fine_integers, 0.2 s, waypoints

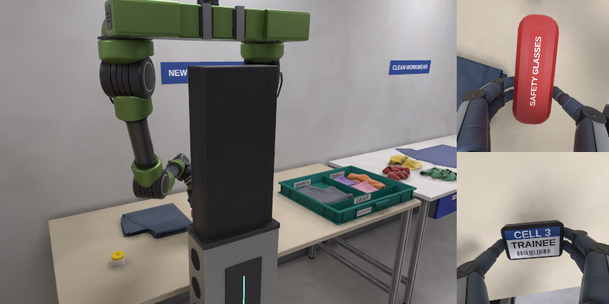R 462 -413 126, 0 0 -100, -14 -99 0, 86, tips 0 -51 145, 12 52 146, -12 52 147. L 395 -128 140, 7 -27 -96, -97 -26 0, 52, tips 0 35 145, 12 -34 146, -12 -34 146. Base. Camera -869 438 815, 84 -47 -28, -49 -87 0
46175,-41340,12615,-31328,2167,23,8593,0,-5093,14535,1151,5213,14643,-1152,5207,14655,39475,-12822,14047,23450,-17947,3288,5173,0,3520,14510,1152,-3370,14648,-1151,-3355,14591,0,0,0

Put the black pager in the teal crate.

46140,-41447,12604,-31310,2166,22,7141,0,-2677,14356,1152,3211,14648,-1152,3168,14612,39443,-12928,14071,23458,-17955,3285,3716,0,912,13861,1152,-1082,14050,-1151,-1062,13946,-176,-4103,-125
